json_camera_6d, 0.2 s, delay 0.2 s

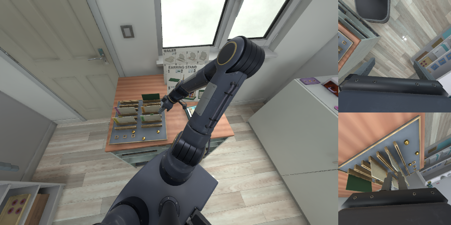R -56 -15 742, -59 51 63, -23 64 -74, 16. L -608 240 387, 0 56 83, -69 60 -40, 110. Base. Head -46 56. Camera 756, 0 -56 -83
{"right": {"position": [-0.056, -0.015, 0.742], "rotation": [0.775, 0.577, 0.258, -0.230, 0.638, -0.735], "gripper": 0.016}, "left": {"position": [-0.608, 0.240, 0.387], "rotation": [0.719, 0.575, -0.390, -0.695, 0.595, -0.404], "gripper": 0.110}, "base": [0.000, 0.000, 0.000], "head": [-0.803, 0.975]}

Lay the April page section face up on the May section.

{"right": {"position": [-0.108, -0.009, 0.736], "rotation": [0.879, 0.309, 0.364, -0.020, 0.785, -0.619], "gripper": 0.016}, "left": {"position": [-0.608, 0.240, 0.387], "rotation": [0.719, 0.575, -0.389, -0.694, 0.596, -0.403], "gripper": 0.110}, "base": [0.000, 0.000, 0.001], "head": [-0.802, 0.975]}
